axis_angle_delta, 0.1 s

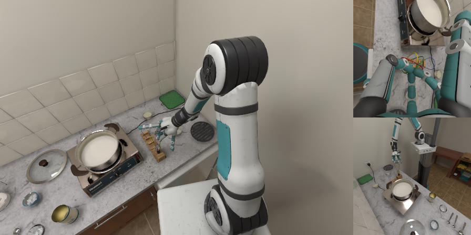R 480 190 273, 10 64 -76, 93 -34 -17, 2, tips 0 -8 133, 110 -36 132, 6 7 133, -7 7 133, -107 -35 134. Base. Camera 17 174 1001, 61 -11 -79, -18 -98 0

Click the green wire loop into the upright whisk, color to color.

position: 0.0 0.0 0.0; gripper: 0.0; thumb: 0.0 0.0 0.0; index: 0.0 0.0 0.0; middle: -0.1 -0.1 0.0; ring: 0.0 -0.1 0.0; little: -0.1 0.0 -0.1
base: 0.0 0.0 0.0
